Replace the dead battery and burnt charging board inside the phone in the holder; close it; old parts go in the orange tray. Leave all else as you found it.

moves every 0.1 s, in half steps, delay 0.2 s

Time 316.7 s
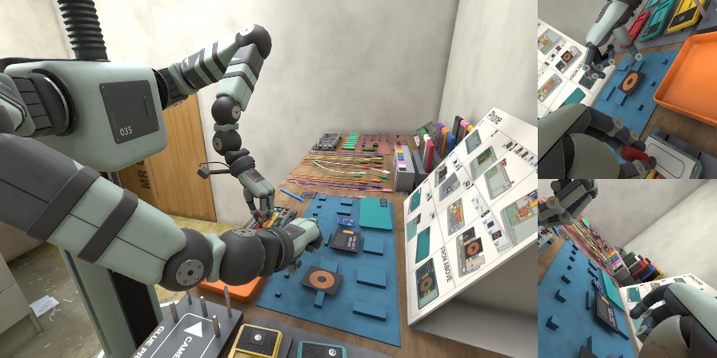C522 R513580355535586536559450563028t513511591i513568592m506537562r492534555e434506303 L490581388505600494425508566004t513470604i520453606m506454604r491464547e491483446

hold
hold
hold
hold
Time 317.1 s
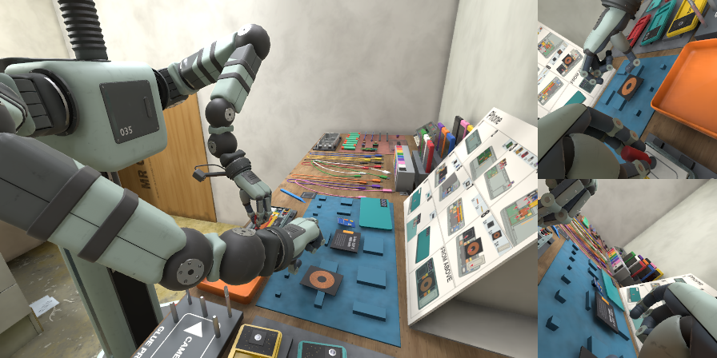C522 R513580355535587536559450563028t513511591i513568592m506537562r492534555e434506303 L489581388506600494425509565004t513470604i520453606m506454604r491464547e491483445

L499500504
hold
hold
hold
L501506504500502500500
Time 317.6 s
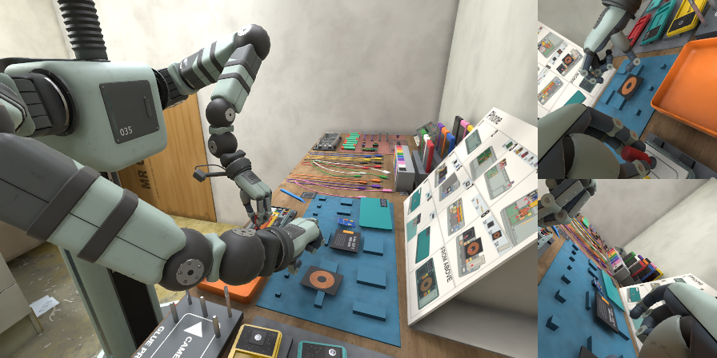C522 R513580355535587536559450563028t513511591i513568592m506537562r492534555e434506303 L489581388506600494425509565004t513470604i520453606m506454604r491464547e491483445

L503514503500506498500
L503516503
L500514502
hold
